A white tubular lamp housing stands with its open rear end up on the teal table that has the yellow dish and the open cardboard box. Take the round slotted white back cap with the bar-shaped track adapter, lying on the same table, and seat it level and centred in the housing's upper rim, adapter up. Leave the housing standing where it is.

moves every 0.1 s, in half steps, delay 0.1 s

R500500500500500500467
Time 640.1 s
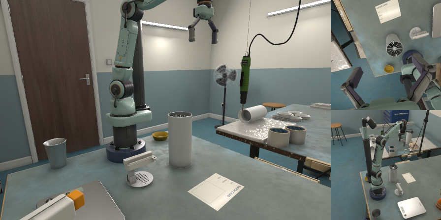C513 R533480403500600500420500440092e474448431

R486512497500492500500
R467530491500478500500
R438556483500460500500
R411580475500444500500
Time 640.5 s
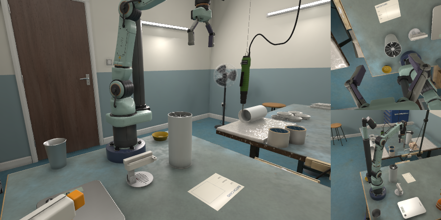C513 R529484402500600500426500433067e470447432

R393598473500432500500
R385608471500424500500
R385614471500422500500
R387618471499422502500
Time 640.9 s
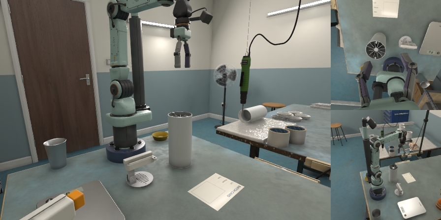C513 R512501397501600500458500409059e458445438

R391622473499422502500
R395624474499422502500
R400630476499420502500
R406634478500420500500
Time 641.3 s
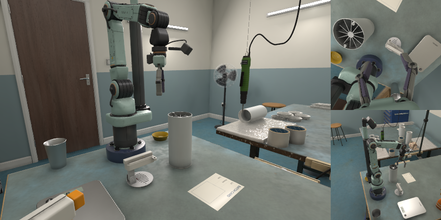C513 R497518393500600500494500400059e455446441

R415640481500420500500
R426644483500420500500
R441640488497426501500
R456630491497436501500
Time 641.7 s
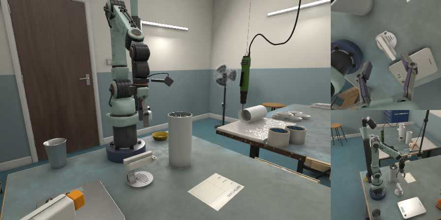C513 R483541389500600501537501407059e459446436

R472606495497454501500
R487582495500474500500
R494552498500488500500
R498528499
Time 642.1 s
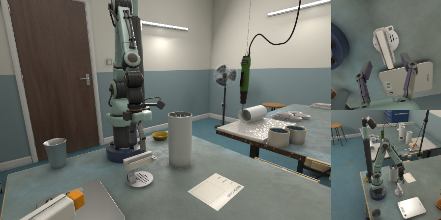C513 R479558388500600500559500419059e467448421

hold
hold
hold
R501504498
R501526496e507512468
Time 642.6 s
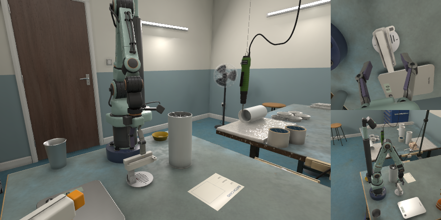C513 R479561388500600500560500420059e469450417

R503550497e515526439
R503566499e518536419
R502570501e519542420
R502558501
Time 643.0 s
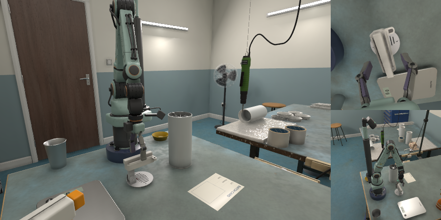C513 R479567388500600500560500420059e471453410

R499542502
R499524502
hold
R500504500
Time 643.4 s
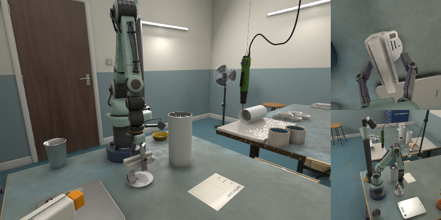C513 R479575388500600500560500420059e474458401

R500502500500500500460
R500500500500500500460
R500500500500500500460
hold
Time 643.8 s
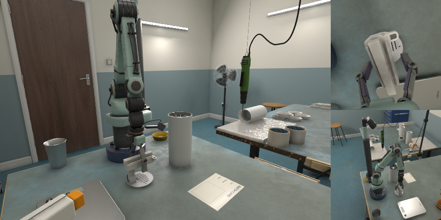C513 R479575388500600500560500420056e474458400

R500500500500500500460
R500500500500500500467
hold
hold
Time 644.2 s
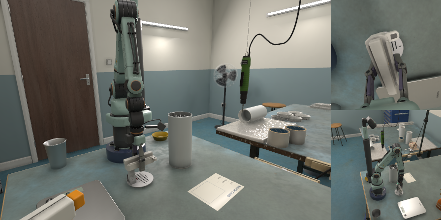C513 R479575388500600500560500420031e474458400

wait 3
R501476498
R503448497
R504412499
R509386503499500497500
R514370507
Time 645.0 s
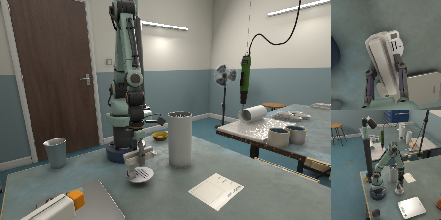C513 R480566388500600500560500420031e469451412

R521364512501500496500
R527364520
R535366527503500497500
R543372536
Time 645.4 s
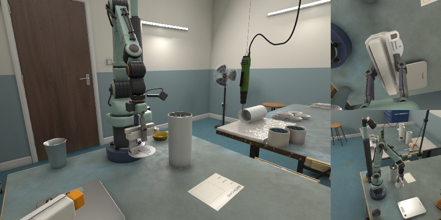C513 R482547389502600500560499420031e462446430

R553378544503500497500
R564390554503500497500
R576404562
R587428573503500497500
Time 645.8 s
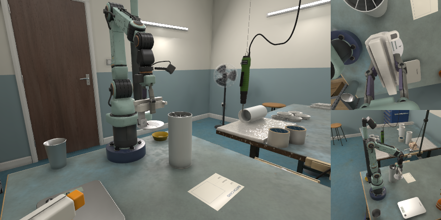C513 R490528396503600501559499420031e455446445

R596450578
R594476577503500497500
R586496570
R568508555
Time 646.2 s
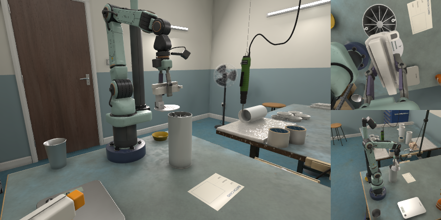C513 R506518409504600502559499420031e453446446

R550512539
R530510523
hold
hold
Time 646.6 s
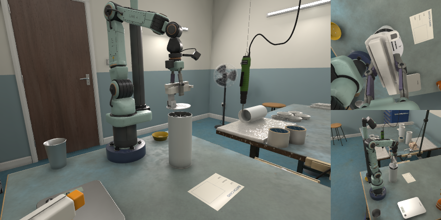C513 R514519415505600503559500419031e456446444

hold
hold
R501510498502500501500
R501520496
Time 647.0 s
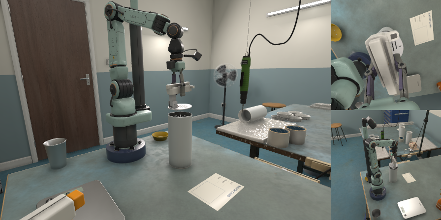C513 R514520415505600503559500420031e456446444

R501528496
R503528499
R500522500
R500516500
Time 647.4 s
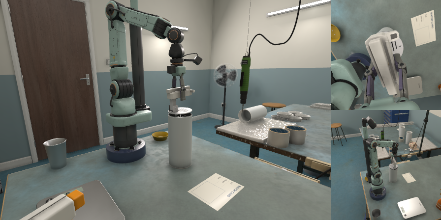C513 R514524415505600504559500420031e458446442

R498510499
R497506497
R499504497499500504500
R502504501495500507500
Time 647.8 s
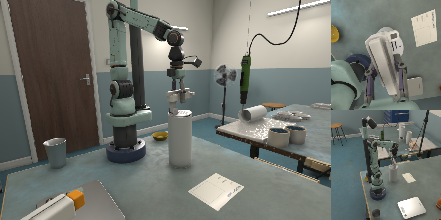C513 R514526415505600504559500419031e458446441

R505504504495500509500
R507504505495500507500
R505504504
hold
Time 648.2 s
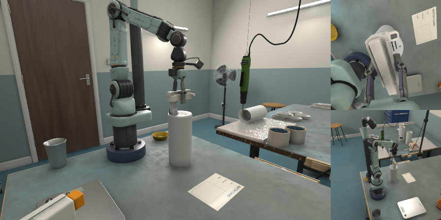C513 R515526415500600501559501419031e459446440

hold
hold
R500502500500498500521
hold
hold
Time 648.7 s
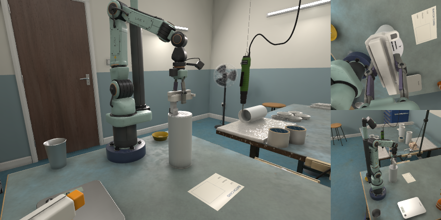C513 R515526415500600500559500419031e460446440

hold
hold
hold
R500496500
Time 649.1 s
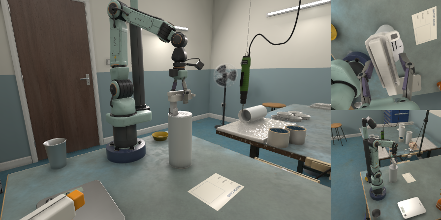C513 R515526415500600501560501420053e460446440

R500476500
R500450500
R500414500
R500390500
